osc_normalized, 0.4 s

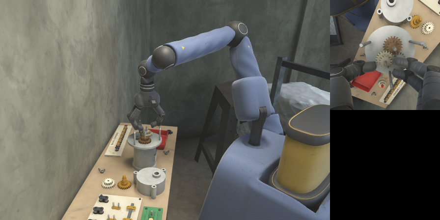R 491 135 181, 0 0 -100, 40 91 0, 36, tips 0 -30 159, 15 29 160, -15 28 160. Base. Camera -308 811 695, 66 -65 -38, -69 -72 4

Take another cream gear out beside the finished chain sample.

[-0.006, 0.002, -0.083, -0.002, 0.002, 0.021, 0.52, 0.000, 0.000, 0.000, 0.000, 0.000, 0.000, 0.000, 0.000, 0.000, 0.000, 0.000, 0.000]
